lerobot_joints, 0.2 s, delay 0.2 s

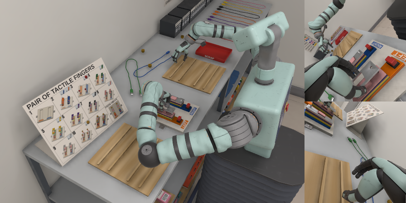R joints 47 77 -33 93 123 -70 -14, 537 -332 931, 1 4 -100, 62 78 4, 42, tips 12 12 104, 18 66 105, 4 66 105. L joints 62 48 -45 111 113 -83 -1, 435 53 925, 0 -3 -100, 1 100 -3, 29, tips 13 -18 104, 18 -60 105, 3 -60 106. Torso joints 215. Base. Camera 15 927 1847, 36 -64 -68, -87 -50 1
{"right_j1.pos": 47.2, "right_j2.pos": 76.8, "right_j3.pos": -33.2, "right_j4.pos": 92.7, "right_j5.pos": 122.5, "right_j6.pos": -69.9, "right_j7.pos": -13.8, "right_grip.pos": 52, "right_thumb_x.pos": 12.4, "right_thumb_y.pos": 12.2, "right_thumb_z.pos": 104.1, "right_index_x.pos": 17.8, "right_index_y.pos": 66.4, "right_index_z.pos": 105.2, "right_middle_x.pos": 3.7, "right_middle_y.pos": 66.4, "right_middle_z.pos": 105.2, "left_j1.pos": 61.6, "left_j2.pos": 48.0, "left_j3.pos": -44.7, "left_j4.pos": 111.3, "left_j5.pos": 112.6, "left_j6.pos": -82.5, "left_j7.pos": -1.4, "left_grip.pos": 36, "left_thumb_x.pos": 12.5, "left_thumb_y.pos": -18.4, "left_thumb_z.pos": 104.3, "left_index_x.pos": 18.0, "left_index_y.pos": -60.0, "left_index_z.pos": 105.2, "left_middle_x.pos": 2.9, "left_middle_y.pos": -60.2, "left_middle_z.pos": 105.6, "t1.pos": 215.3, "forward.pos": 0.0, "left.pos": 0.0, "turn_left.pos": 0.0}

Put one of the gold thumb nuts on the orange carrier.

{"right_j1.pos": 48.0, "right_j2.pos": 76.6, "right_j3.pos": -31.8, "right_j4.pos": 76.2, "right_j5.pos": 123.4, "right_j6.pos": -71.0, "right_j7.pos": -17.0, "right_grip.pos": 52, "right_thumb_x.pos": 12.6, "right_thumb_y.pos": 12.7, "right_thumb_z.pos": 104.1, "right_index_x.pos": 17.7, "right_index_y.pos": 66.1, "right_index_z.pos": 105.3, "right_middle_x.pos": 3.7, "right_middle_y.pos": 66.0, "right_middle_z.pos": 105.2, "left_j1.pos": 61.4, "left_j2.pos": 48.0, "left_j3.pos": -44.6, "left_j4.pos": 111.2, "left_j5.pos": 112.6, "left_j6.pos": -82.5, "left_j7.pos": -1.6, "left_grip.pos": 18, "left_thumb_x.pos": 13.4, "left_thumb_y.pos": -32.4, "left_thumb_z.pos": 101.0, "left_index_x.pos": 17.6, "left_index_y.pos": -50.7, "left_index_z.pos": 103.1, "left_middle_x.pos": 3.2, "left_middle_y.pos": -54.0, "left_middle_z.pos": 104.0, "t1.pos": 215.3, "forward.pos": 0.0, "left.pos": 0.0, "turn_left.pos": 0.0}
